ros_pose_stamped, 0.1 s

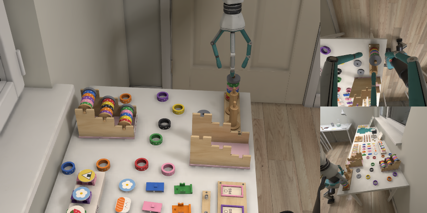R 273 -432 139, -1 20 -98, -72 68 15, 82, tips 0 -47 199, 41 24 200, -41 24 199. Base. Camera 712 891 1115, -10 -76 -64, -99 15 -2
pose: {position: {x: 0.2735, y: -0.4321, z: 0.1393}, orientation: {x: -0.390, y: 0.915, z: 0.096, w: 0.037}}
gripper: {position: 0.0817}
thumb: {thumb_x: 0.0000, thumb_y: -0.0470, thumb_z: 0.1994}
index: {index_x: 0.0415, index_y: 0.0238, index_z: 0.1997}
middle: {middle_x: -0.0406, middle_y: 0.0236, middle_z: 0.1993}
base: {forward: 0.0000, left: 0.0000, turn_left: 0.000}

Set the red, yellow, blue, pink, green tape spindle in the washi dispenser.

pose: {position: {x: 0.2756, y: -0.4437, z: 0.1398}, orientation: {x: -0.219, y: 0.957, z: 0.187, w: 0.042}}
gripper: {position: 0.0814}
thumb: {thumb_x: 0.0000, thumb_y: -0.0469, thumb_z: 0.1991}
index: {index_x: 0.0413, index_y: 0.0239, index_z: 0.1998}
middle: {middle_x: -0.0409, middle_y: 0.0237, middle_z: 0.1993}
base: {forward: -0.0001, left: 0.0000, turn_left: 0.000}
